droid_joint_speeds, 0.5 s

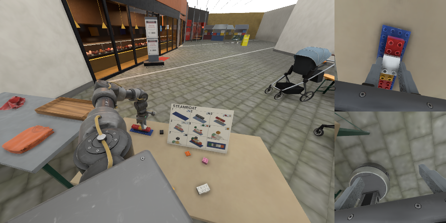R joints 106 52 -121 106 -70 5 142, 485 -401 161, 0 0 -100, 0 -100 0, 110. L joints 87 86 -116 73 -62 7 29, 309 730 62, -1 1 -100, -76 -65 0, 31. Torso joints 751. Base. Head 56 36. Camera 97 69 693, 45 68 -59, 83 -55 0

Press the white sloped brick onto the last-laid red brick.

[0.00, 0.02, 0.00, 0.00, 0.01, 0.00, -0.02, 0.00, 0.06, 0.05, 0.06, 0.07, -0.10, -0.06, 0.00, 0.63, 0.001, 0.000, 0.000, 0.000, 0.00, 0.00]
